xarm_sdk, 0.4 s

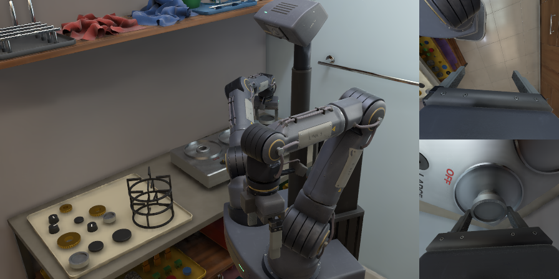R -287 -786 930, -18 -30 -94, 86 -51 0, 79. L 217 306 1169, 0 0 -100, 0 100 0, 110. Base. Camera 531 1015 1781, -25 -86 -44, -95 30 -5
right.set_servo_cartesian([-287.1, -785.9, 930.1, -180.0, 20.2, 59.2])
right.set_gripper_position(609)
left.set_servo_cartesian([216.6, 305.5, 1168.9, 180.0, 0.0, 180.0])
left.set_gripper_position(850)
base.move(0.0, 0.0, 0.0)

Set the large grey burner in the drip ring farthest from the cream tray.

right.set_servo_cartesian([-286.5, -786.1, 920.4, -180.0, 20.2, 59.2])
right.set_gripper_position(531)
left.set_servo_cartesian([216.5, 305.4, 1168.9, 179.9, 0.0, 180.0])
base.move(0.1, 0.0, 0.0)
